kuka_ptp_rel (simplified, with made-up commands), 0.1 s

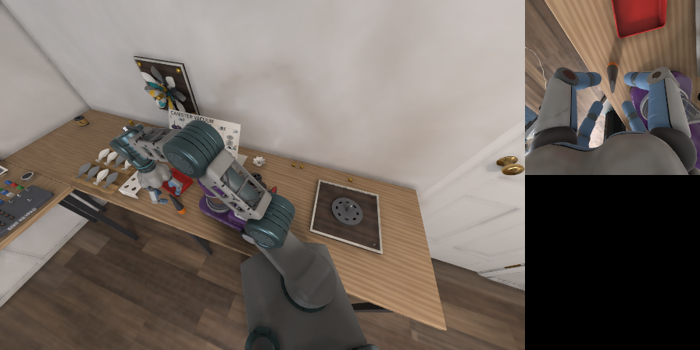R joints -31 -22 36 79 0 65 156, 478 450 171, 0 0 -100, -22 -98 0, 58, tips 0 -39 158, 39 0 157, 0 39 158, -39 0 157. Torso joints 581. Base. Head -12 52. Camera 14 148 786, 60 -13 -79, -21 -98 0

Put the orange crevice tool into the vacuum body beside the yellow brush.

PTP_REL {A1 0.27, A2 -0.32, A3 0.35, A4 0.87, A5 -0.01, A6 -1.24, A7 -0.96}
GRIP(46.7)
